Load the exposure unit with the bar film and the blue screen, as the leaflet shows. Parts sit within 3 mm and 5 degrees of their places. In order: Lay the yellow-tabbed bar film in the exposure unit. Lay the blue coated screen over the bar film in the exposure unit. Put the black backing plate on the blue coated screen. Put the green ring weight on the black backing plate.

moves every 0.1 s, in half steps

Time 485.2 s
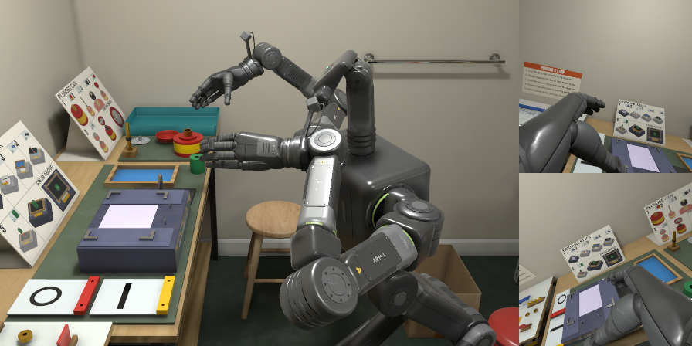C525 R468610609465553423413513548096t515488623i521606624m504606625r487607622l472604602e565630656 L486605507441548565581542542096t515512623i521394624m504394625r487393622l472396602e525627416

R500498498 L500500498
B498496498
B494486491
B488472483
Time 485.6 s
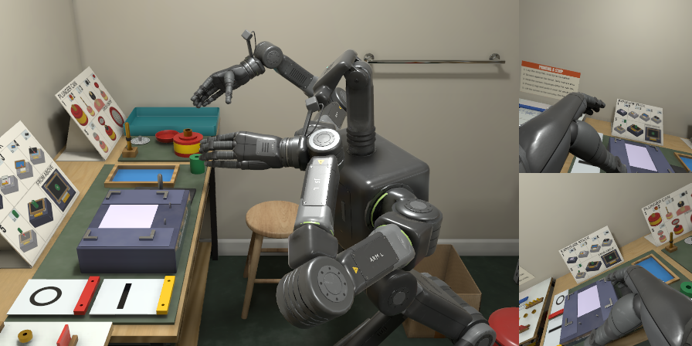C525 R469609612464554424414513550096t515488623i521606624m504606625r487607622l472604602e566630658 L486605511442548566581542541096t515512623i521394624m504394625r487393622l472396602e524627419

B483459475
L500496514 B479451470
B477447468
B477447468
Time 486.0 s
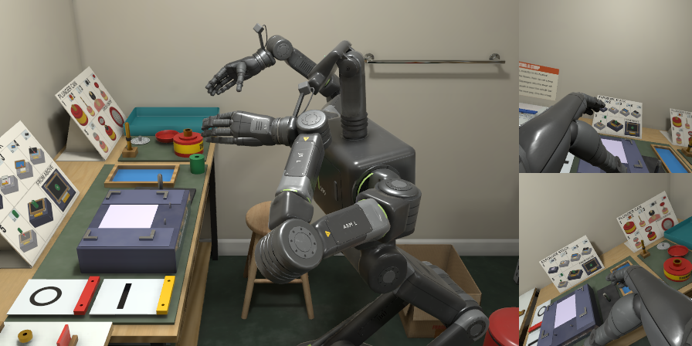C525 R478610646457553427419513557096t515488623i521606624m504606625r487607622l472604602e577630679 L485605543448549570585542533096t515512623i521394624m504394625r487393622l472396602e515626444

R503496490 B479451470
B483461476
B488473483
B494486491
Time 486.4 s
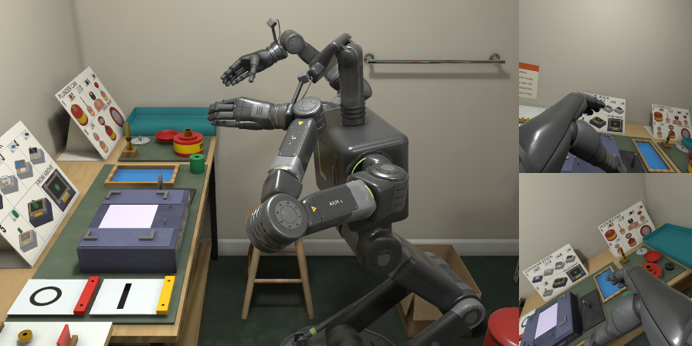C525 R487610669452553430423513562096t515488623i521606624m504606625r487607622l472604602e589630698 L487605566453549574586542527096t515512623i521394624m504394625r487393622l472396602e510627466

hold
hold
hold
hold
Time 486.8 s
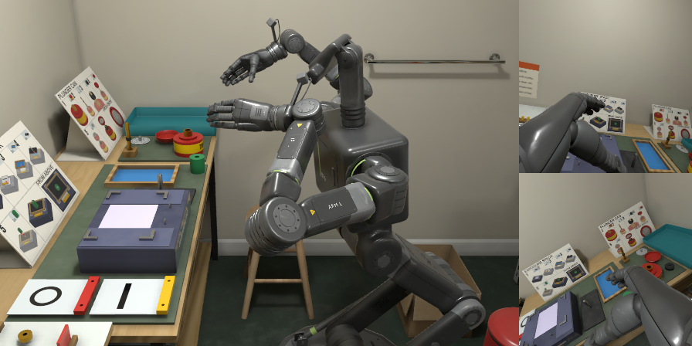C525 R486609667453554430423513562096t515488623i521606624m504606625r487607622l472604602e589630698 L486605564453548574586542528096t515512623i521394624m504394625r487393622l472396602e510627467

hold
hold
hold
hold
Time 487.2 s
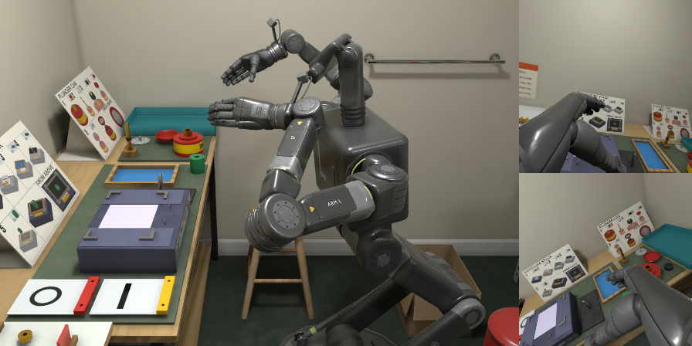C525 R486610668452553430423513562096t515488623i521606624m504606625r487607622l472604602e589630698 L487605565453549574586542527096t515512623i521394624m504394625r487393622l472396602e509626468

hold
hold
hold
hold
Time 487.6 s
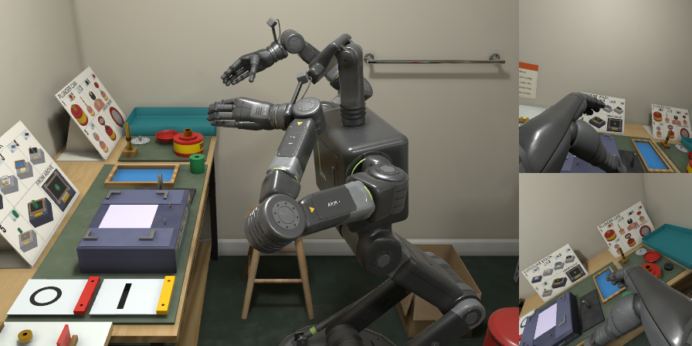C525 R486610668452553430423513562096t515488623i521606624m504606625r487607622l472604602e589630698 L487605565453549574586542527096t515512623i521394624m504394625r487393622l472396602e509627468

Li501500500r500513502l500503502
Li502500500m501500500r501546492l502524507
Li502500500m502500500r502561468l506556494
Lr502548450l507560465
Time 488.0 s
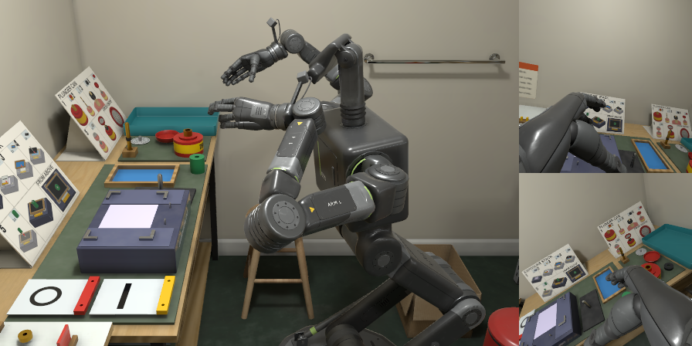C525 R486610668452553430423513562096t515488623i521606624m504606625r487607622l472604602e589630698 L487605565453549574586542527096t515512623i523395624m505394625r488451601l476441604e509627468

Lr502520459l504536454
Ll501507468
Ll500499486
Lr500500495
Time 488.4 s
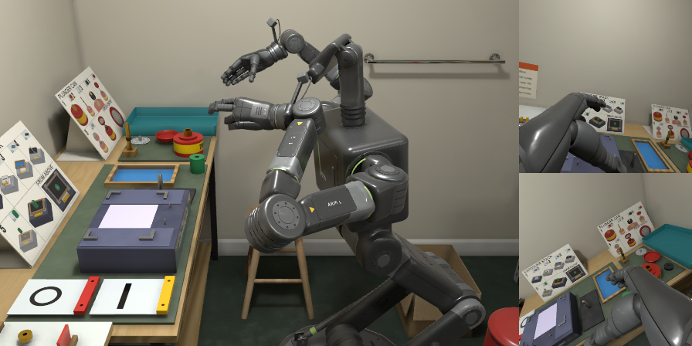C525 R486610668452553430423513562096t515488623i521606624m504606625r487607622l472604602e589630698 L487605565453549574586542527096t515512623i523394624m506394625r490461570l478461562e509627468

Lr500499495
Ri501500500r500487501l500497502
Ri502500500m501500500r500460494l502476507
Ri502500500m502500500r502440468l506444494
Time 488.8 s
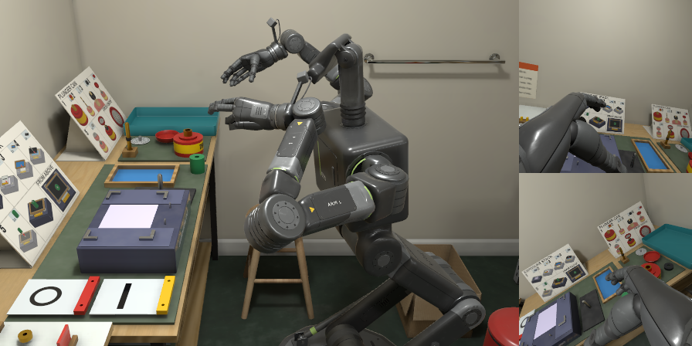C525 R486610668452553430423513562096t515488623i523605624m505606625r487576619l473587609e589630698 L487605565453549574586542527096t515512623i523394624m506394625r490460566l479461560e509627468

Rm502500500r503451451l507440465
Rr503477455l504464454
Rl501493468
Rr500500492l500501486
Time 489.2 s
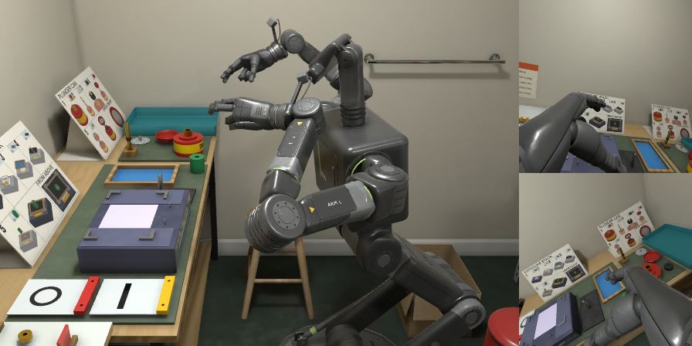C525 R486610668452553430423513562096t515488623i523606624m506606625r490540568l478539564e589630698 L487605565453549574586542527096t515512623i523394624m506394625r490460566l479461560e509627468

Rt500501500i500497501m500499500r500500497 Lt500499500i500503501m500501500
R486508502497502496500t500506501i500490501m500493500l501500497 L492510489496500499500t500494501i500510501m500507500
R467522507495504491500t500511501i500486501m500488500 L485526476491500495500t500488501i500514501m500512500
R441538512492506483500t500515501i501488500m500488500 L474546457484500490500t500486501i501512500m500512500
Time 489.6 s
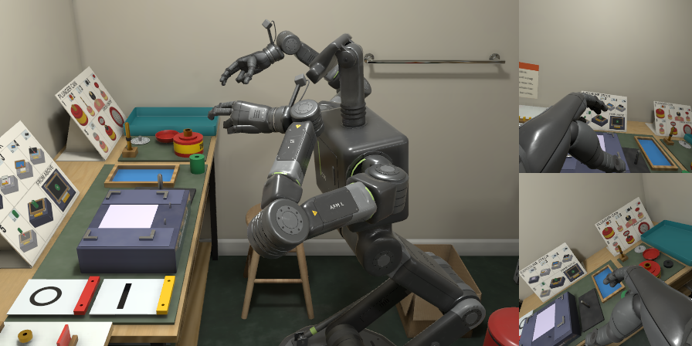C525 R482613669453553429424518563083t515497624i523593626m506597625r490540566l479539560e588629699 L485608562454553572587542526083t515503624i523407626m506403625r490460566l479461560e511628466

R422552519491508477500t500513500i501489500m500488500 L464560444480502487500t500488500i501511500m500512500
R410560523488508473500t500512500i500489500m500488500 L459570437476502485500t500489500i500511500m500512500
R408566523488510473500t500513500i500489500m500488500 L459576435474502485500t500487500i500511500m500512500
R408566523490512473500t500513500i500489500m500488500 L459576437472500486500t500487500i500510500m500512500
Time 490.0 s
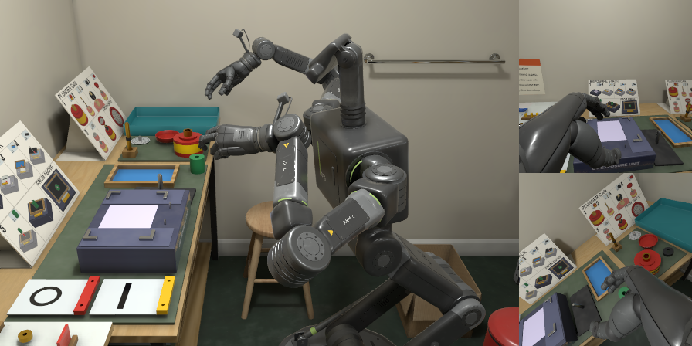C525 R465625674459555427433536565052t515513624i524579626m506582625r490540566l479539560e576622704 L477623550461568562591536518053t515488624i524421626m506418625r490460566l479461560e520637456

R410566521494512471500t500511500i500488500m500488500 L459574437472500486500i500505500m500505500e549518463
R412568518500512470500t500509500i500489500m500488500 L459574435474500485500t500498500i500503500m501505500
R413570514504514469500t500509500i500494500m500495500 L459576435474502485500t500502500m500501500
R415570512508514469500t500503500i500497500m500495500e380526507 L459576437474502485500t500492499i499506499m500505499r500500499l500499498
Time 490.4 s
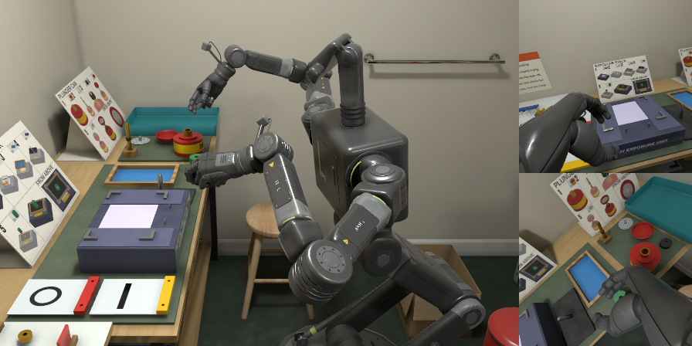C525 R447640679466563430448550570029t515525625i524568626m506570625r490540566l479539560e555620707 L469639537469582548595530510044t515483624i524425626m506424625r490460566l479461560e530641449

R417572510511514466500t500503500m500496500e367548498 L459574437474500485500t500498500i500501500m500502500r500501500l500500499
R418572507516514468500t500504499i500496499m500496499r500501499 L459576437474500485500i500499500m500501500r500500501
R422570507518514469500t499500500i500499500m500499500 L461576437474500485500r500500501
R426564506522514471500t500501500 L461576437474502485500
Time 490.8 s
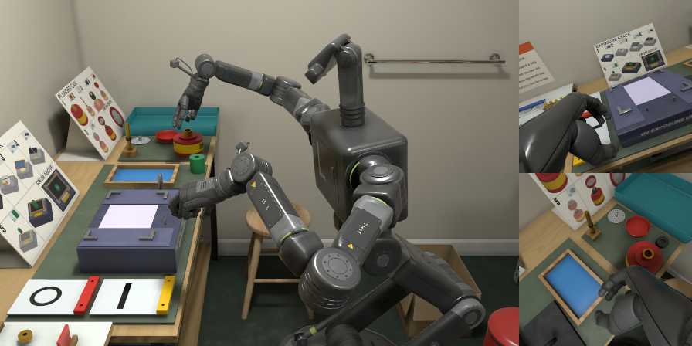C525 R431655681476576440467552579024t515527624i524565625m506566625r490540566l479539560e528632705 L461655524478592531598521505040t515481624i524426625m506426625r490460566l478461559e534644447

R428560504524516472500e375562447 L461574439474502485500
R432554501529514476500r500500501 L461576439474500487500
R436548503531514477500 L461576439472500488500
R442542504534514481500 L463572440474502487500e491504507
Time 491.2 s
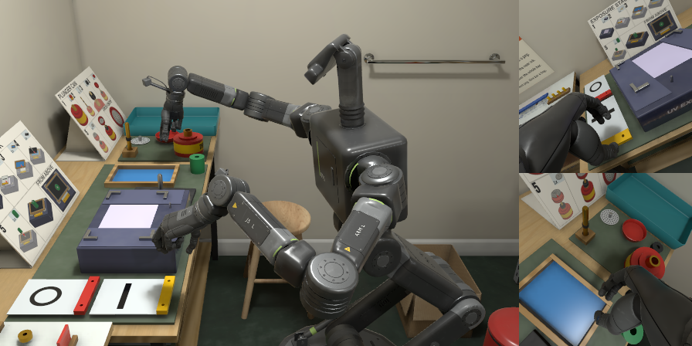C525 R418668683486589457484541590024t515527624i524566626m506567625r490540566l479539560e505642694 L452671511488598513599512501040t515481624i524425625m506426625r490460566l478461559e534647447

R446538504536512485500 L466568444476502487500
R448534503537512487500 L473554453481500491500
R450534503537512487500 L481542466485500492500
R450532503537510487500 L489520481492500497500
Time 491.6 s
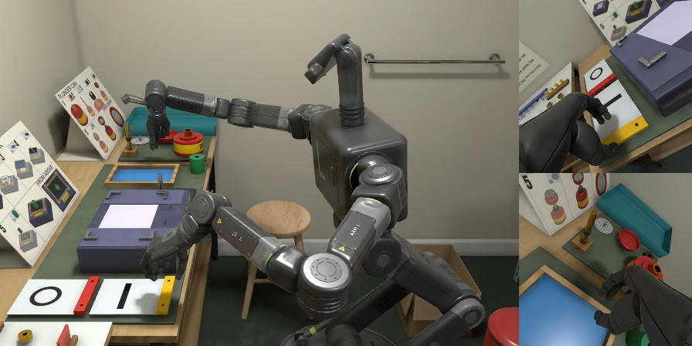C525 R407677685494598481495519598024t515527624i524566626m506567625r490540566l479539560e490644681 L447682502495600501600505499040t515481624i524425625m506426625r490460566l478461559e533648448

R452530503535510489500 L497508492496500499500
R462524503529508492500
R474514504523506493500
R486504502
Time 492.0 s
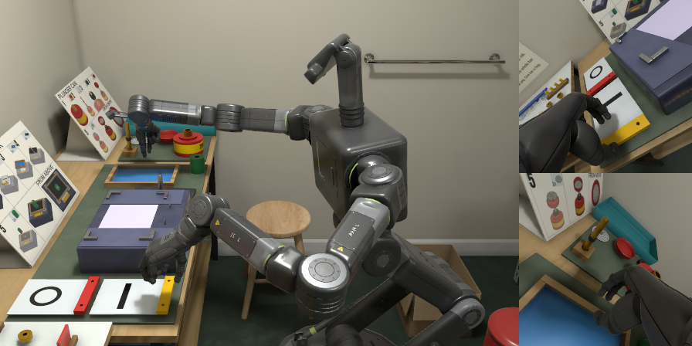C525 R400682686501600499501501600024t515527624i524566626m506567625r490540566l479539560e480643667 L447683502495600500600505499040t515481624i524425625m506426625r490460566l478461559e532648449

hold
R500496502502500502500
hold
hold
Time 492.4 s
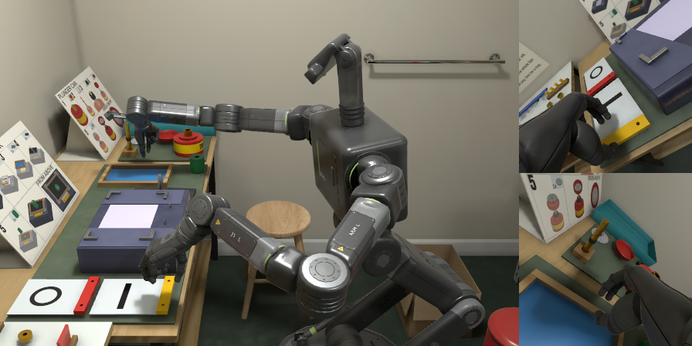C525 R400682686500600500501500600024t515527624i524566626m506567625r490540566l479539560e479642665 L447683502495600500600505499040t515481624i524425625m506426625r490460566l478461559e532648449

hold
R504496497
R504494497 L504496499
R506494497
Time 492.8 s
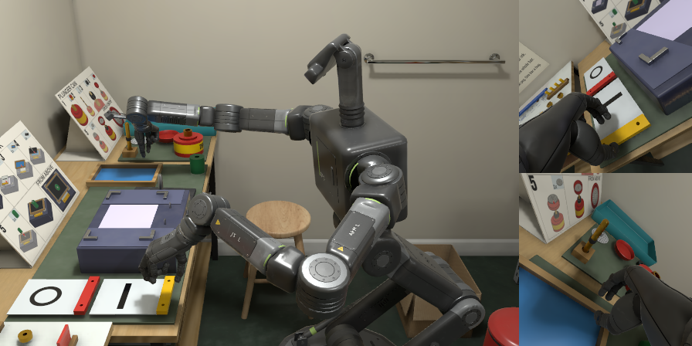C525 R400682686500600500501500600024t515527624i524566626m506567625r490540566l479539560e479643665 L447683502495600500600505499040t515481624i524425625m506426625r490460566l478461559e532648449

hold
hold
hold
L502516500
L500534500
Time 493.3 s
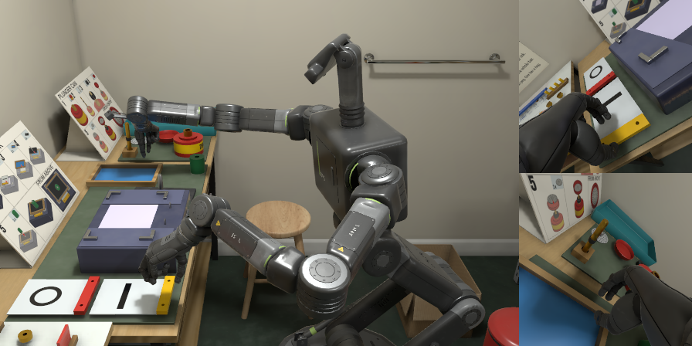C525 R400682686500600500501500600024t515527624i524566626m506567625r490540566l479539560e479643665 L447685502495600500600505499040t515481624i524425625m506426625r490460566l478461559e532648449

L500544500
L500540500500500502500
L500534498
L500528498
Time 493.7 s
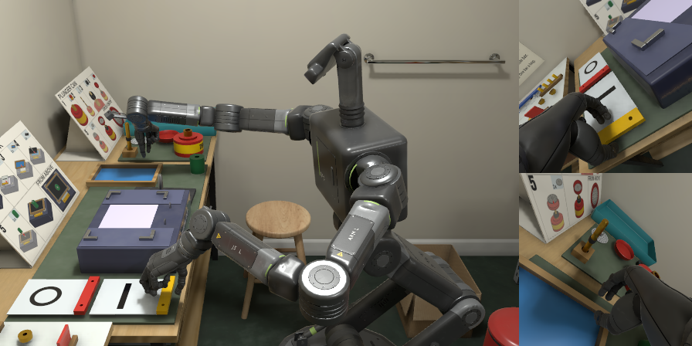C525 R400682686500600500501500600024t515527624i524566626m506567625r490540566l479539560e479643665 L446693502494600500600506499040t515481624i524425625m506426625r490460566l478461559e533652449

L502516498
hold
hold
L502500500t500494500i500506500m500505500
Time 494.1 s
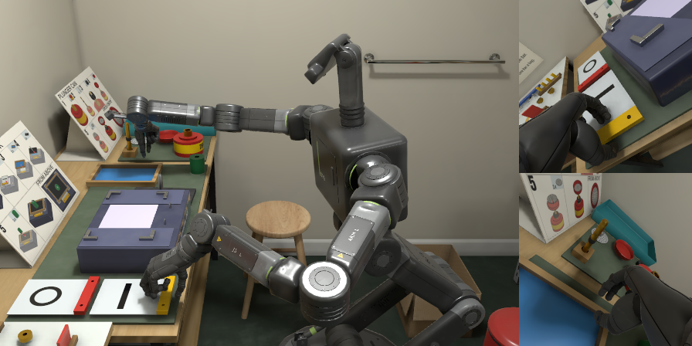C525 R400682686500600500501500600024t515527624i524566626m506567625r490540566l479539560e479643665 L446694502494600500600506499040t515481624i524426625m506426625r490460566l478461559e533653449

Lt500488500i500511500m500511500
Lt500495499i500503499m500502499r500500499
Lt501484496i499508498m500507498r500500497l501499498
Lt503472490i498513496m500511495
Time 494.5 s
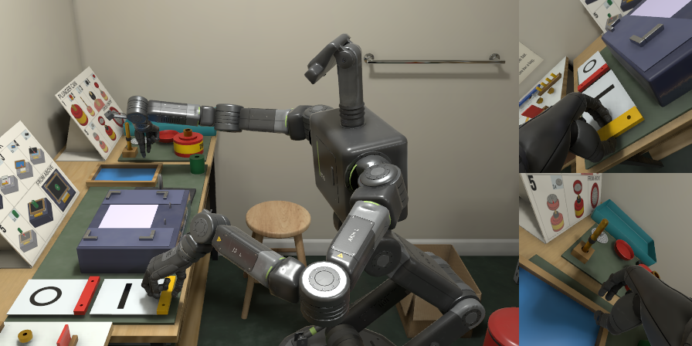C525 R400682686500600500501500600024t515527624i524566626m506567625r490540566l479539560e479643665 L446694502494600500600506499021t515470623i523433624m506434624r490460564l479461558e533653449

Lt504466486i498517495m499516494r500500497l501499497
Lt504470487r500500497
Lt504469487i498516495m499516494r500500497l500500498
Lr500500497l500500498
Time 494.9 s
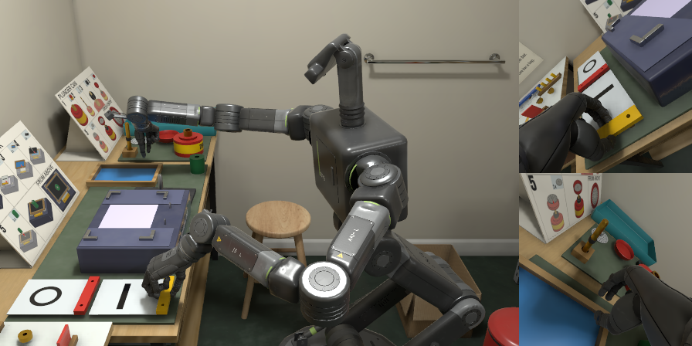C525 R400682686500600500501500600024t515527624i524566626m506567625r490540566l479539560e479643665 L446694502494600500600506499019t515468623i523434624m506435624r490460561l479460555e533653449

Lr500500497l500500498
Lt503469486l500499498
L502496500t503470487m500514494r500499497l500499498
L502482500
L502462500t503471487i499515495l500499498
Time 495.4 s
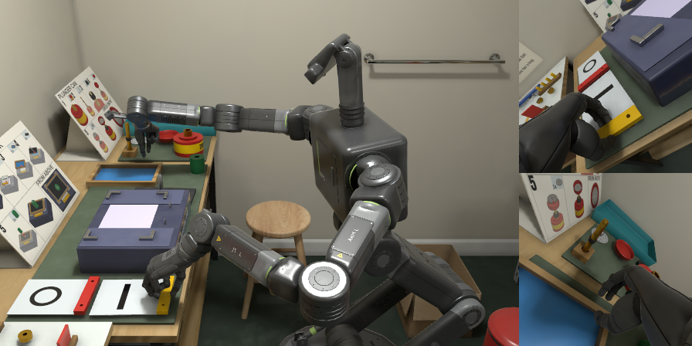C525 R400682686500600500501500600024t515527624i524566626m506567625r490540566l479539560e479643665 L446693502495600500600505499019t515469623i523434625m506435624r490459557l478459552e533653449

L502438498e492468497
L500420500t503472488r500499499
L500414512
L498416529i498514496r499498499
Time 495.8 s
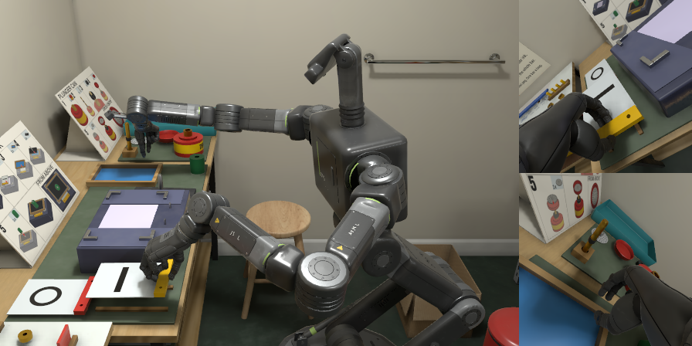C525 R400682686500600500501500600024t515527624i524566626m506567625r490540566l479539560e479643665 L446680503494600500600506499019t515469623i524435625m506434624r490458556l478458551e531647449

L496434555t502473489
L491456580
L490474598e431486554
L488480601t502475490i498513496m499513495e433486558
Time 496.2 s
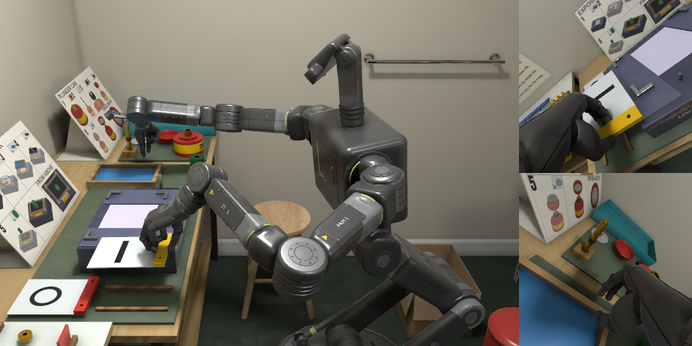C525 R400682686500600500501500600024t515527624i524566626m506567625r490540566l479539560e479643665 L444670517495600500600505499019t515469623i524434625m506434624r490457556l478458551e520643457

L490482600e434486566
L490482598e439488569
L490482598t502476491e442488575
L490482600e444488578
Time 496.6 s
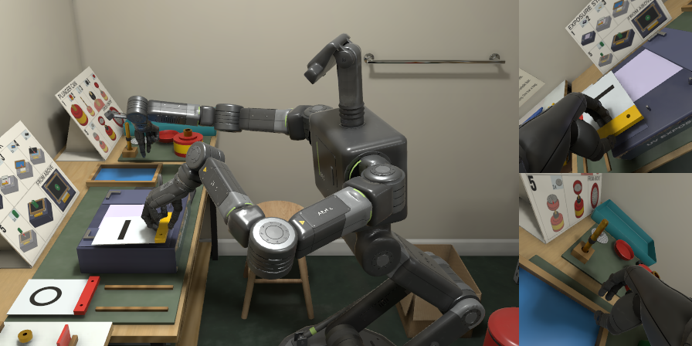C525 R400682686500600500501500600024t515527624i524566626m506567625r490540566l479539560e479642665 L442667538495600500600505499019t515469623i523434625m506434625r490457556l478458551e508640471

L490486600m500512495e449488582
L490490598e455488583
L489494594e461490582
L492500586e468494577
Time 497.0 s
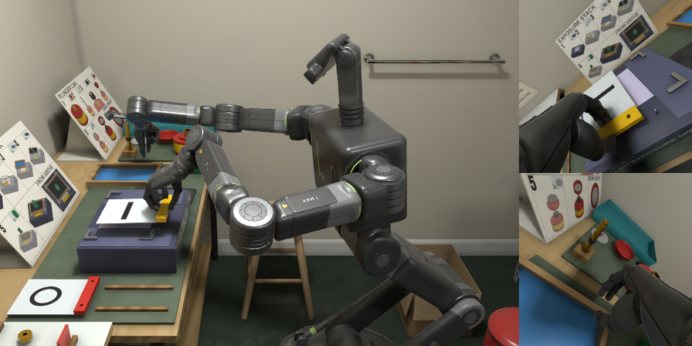C525 R400682686500600500501500600024t515527624i524566626m506567625r490540566l479539560e479643666 L439665558495600500600505499019t515469624i523434625m506434625r490457556l478458551e498637487

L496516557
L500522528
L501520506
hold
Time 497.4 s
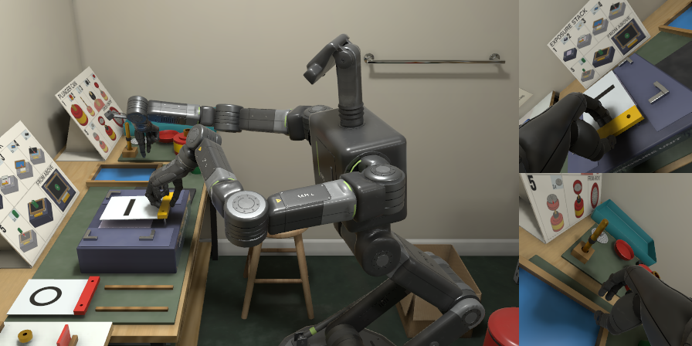C525 R400682686500600500501500600024t515527624i524566626m506567625r490540566l479539560e479643666 L438669567495600500600505499019t515469624i523434625m506434625r490457556l478458551e496639494

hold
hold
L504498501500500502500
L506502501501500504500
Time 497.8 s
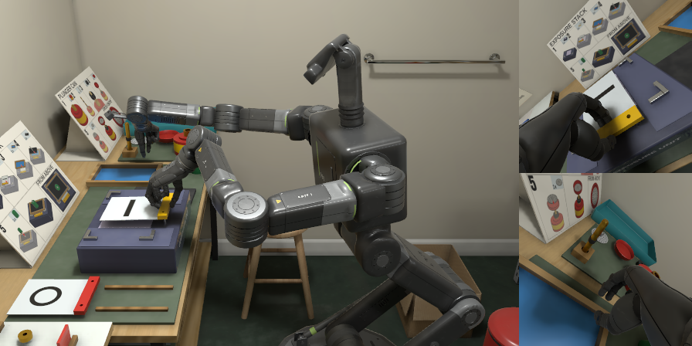C525 R400682686500600500501500600024t515527624i524566626m506567625r490540566l479539560e479643666 L438669567494600500600506499019t515469624i523434625m506434625r490457556l478458551e496639494

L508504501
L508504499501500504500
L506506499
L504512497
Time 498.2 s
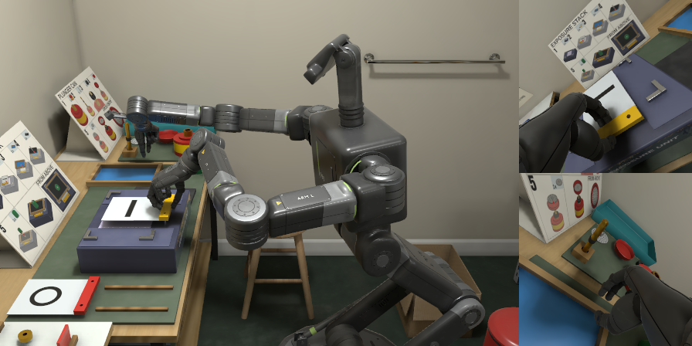C525 R400682686500600500501500600024t515527624i524566626m506567625r490540566l479539560e479643666 L439671567492600500600508499019t515469624i523434625m506434625r490457556l478458551e496640494

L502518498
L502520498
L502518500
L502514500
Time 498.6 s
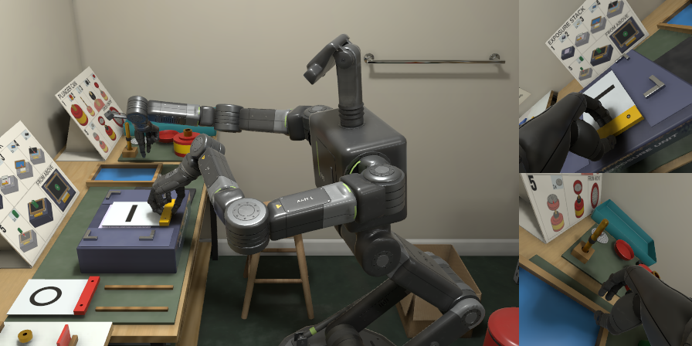C525 R400682686500600500501500600024t515527624i524566626m506567625r490540566l479539560e479643666 L439675567492600500600508499019t515469624i523434625m506434625r490457556l478458551e497643493

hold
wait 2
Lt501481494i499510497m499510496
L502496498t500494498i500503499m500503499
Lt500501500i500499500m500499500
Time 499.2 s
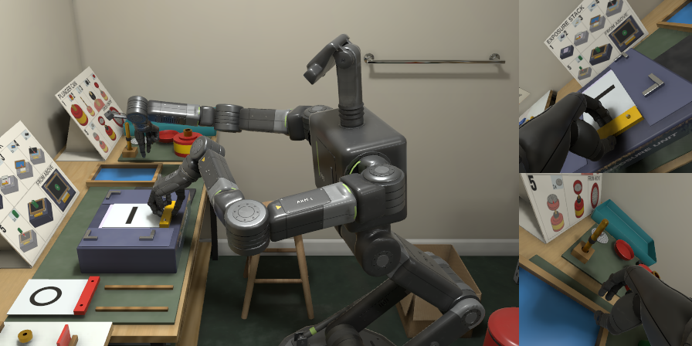C525 R400682686500600500501500600024t515527624i524566626m506567625r490540566l479539560e479643666 L439676567492600500600508499021t515470624i524434625m506434625r490457556l478458551e497644493

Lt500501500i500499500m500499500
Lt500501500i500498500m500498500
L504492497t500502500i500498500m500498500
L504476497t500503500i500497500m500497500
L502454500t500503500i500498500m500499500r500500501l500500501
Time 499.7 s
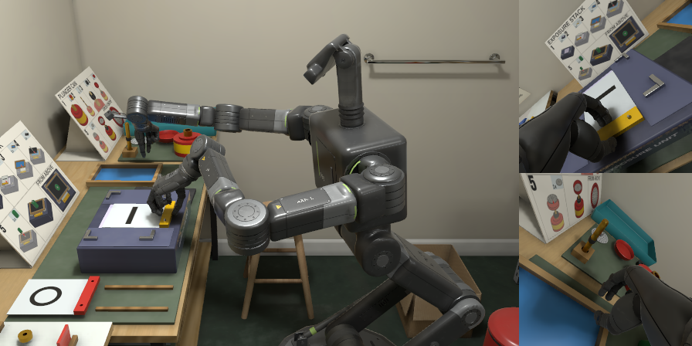C525 R400682686500600500501500600024t515527624i524566626m506567625r490540566l479539560e479643666 L439674567492600500600508499027t515473624i524431625m506431625r490457556l478458551e497643493

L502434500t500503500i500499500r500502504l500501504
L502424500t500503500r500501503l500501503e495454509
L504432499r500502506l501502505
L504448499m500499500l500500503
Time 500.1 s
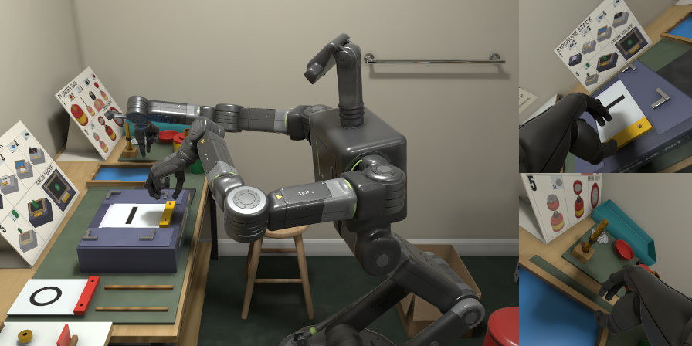C525 R400682686500600500501500600024t515527624i524566626m506567625r490540566l479539560e479642666 L439661567492600500600508499031t515476624i524430625m506430625r490459560l478460555e496635494

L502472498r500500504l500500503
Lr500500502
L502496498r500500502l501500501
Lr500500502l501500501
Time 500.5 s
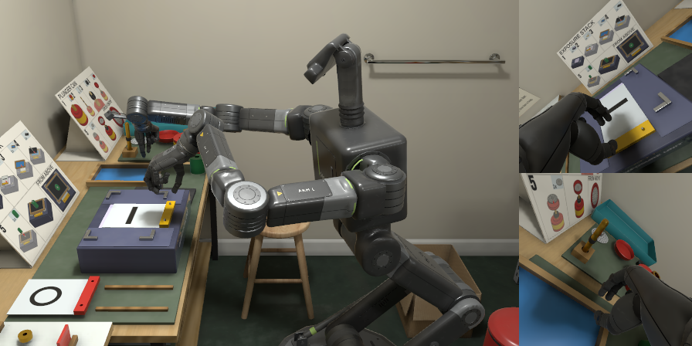C525 R400682686500600500501500600024t515527624i524566626m506567625r490540566l479539560e479643665 L439658567492600500600508499032t515476624i524430625m506429625r490460565l478460558e496633495

hold
Ll500501501
B501500500
B508496500
Ll501500501 B521491500
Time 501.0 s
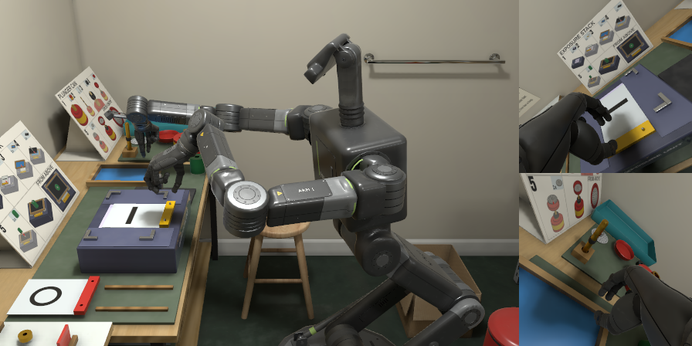C525 R399681686500600500501500600024t515527624i524566626m506567625r490540566l479539560e478643666 L439657567492600500600508499032t515476624i524430625m506429625r490460566l478461559e494633495

B532486500
B534485499
B526489499
hold
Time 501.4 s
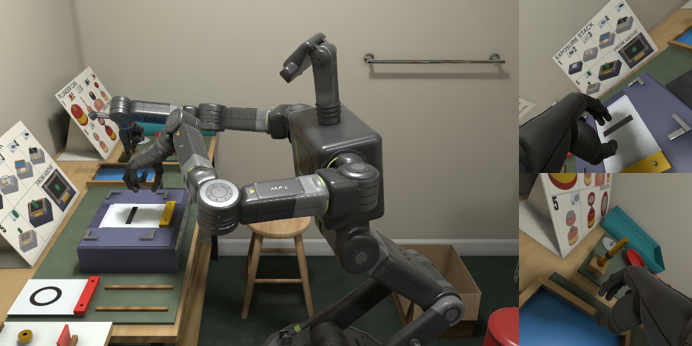C525 R384684690501600500501500600024t515527624i524566626m506567625r490540566l479539560e464643668 L422659571493600500600507499032t515476624i524430625m506429625r490459566l479461560e481633498

hold
hold
hold
hold
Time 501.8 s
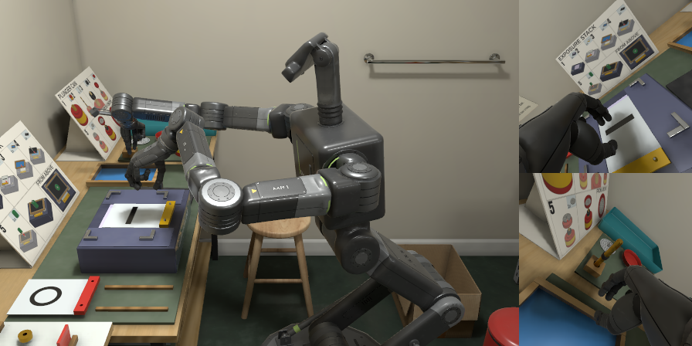C525 R387681689499600500501500600024t515527624i524566626m506567625r490540566l479539560e465642669 L426657570491600500600509499032t515476624i524430625m506429625r490459566l479461560e481633497

L490506501
hold
hold
hold
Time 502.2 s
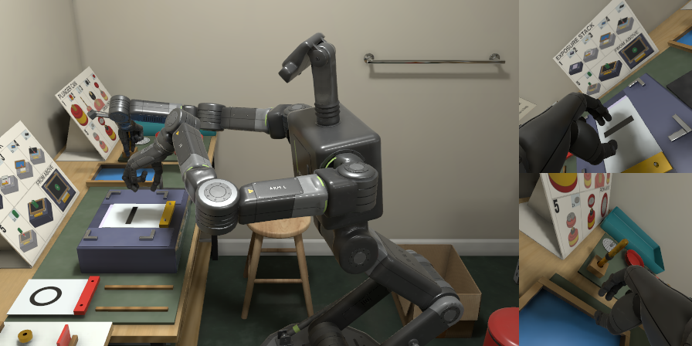C525 R385682689500600500501500600024t515527624i524566626m506567625r490540566l479539560e464642668 L424658570492600500600508499032t515476624i524430625m506429625r490459566l479461560e481633498

hold
hold
L503498477503496506500
L506498455506490511500
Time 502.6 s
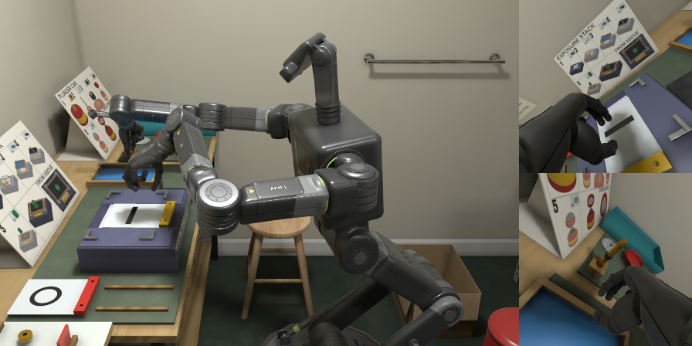C525 R385682689500600500501500600024t515527624i524566626m506567625r490540566l479539560e464643668 L424658569491600501600509500032t515476624i524430625m506429625r490459566l479461560e481634497

L506498424509484519500
L505498408511480523500
L506500398512476525500
L508500396512476525500e549524418
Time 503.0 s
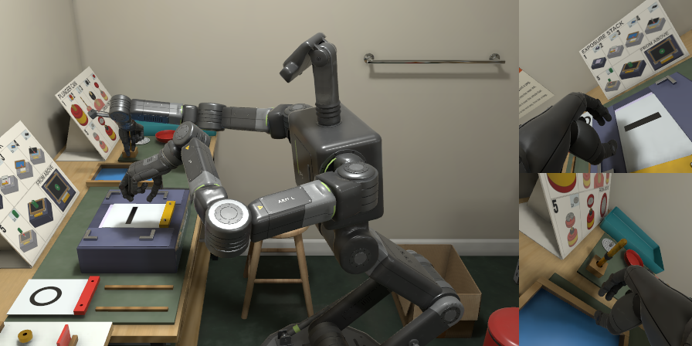C525 R385682689500600500501500600024t515527624i524566626m506567625r490540566l479539560e464642668 L424657552476597506596523514032t515476624i524430625m506429625r490459566l479461560e488639481

L508500396512476527500e554522422
L506500396512476527500e558524425
L506502396512476527500e561530431
L506500396512476527500e566528436
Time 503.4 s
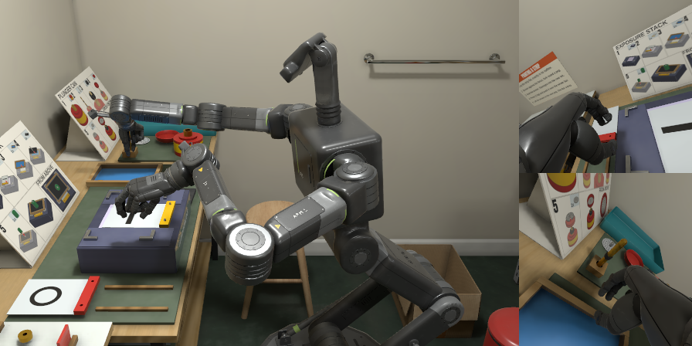C525 R385682689500600500501500600024t515527624i524566626m506567625r490540566l479539560e464643668 L424657532457590508587538532032t515476624i524430625m506429625r490459566l479461560e499644466

L506500396512476527500e568528440
L506500398512478527500e569524448
L506502398512476527500e568524452
L506500398512476527500e567520458
